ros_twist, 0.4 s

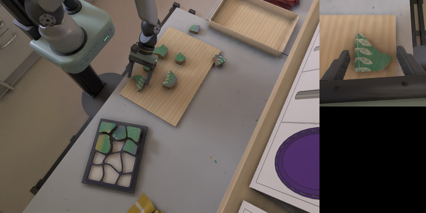R 372 34 37, 8 -68 -73, -99 -12 0, 79. Camera 673 -229 758, -20 26 -94, 85 53 -3

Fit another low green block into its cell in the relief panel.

twist: {linear: {x: 0.000, y: 0.000, z: -0.005}, angular: {x: 0.00, y: 0.00, z: 0.00}}
gripper: {position: 0.079}
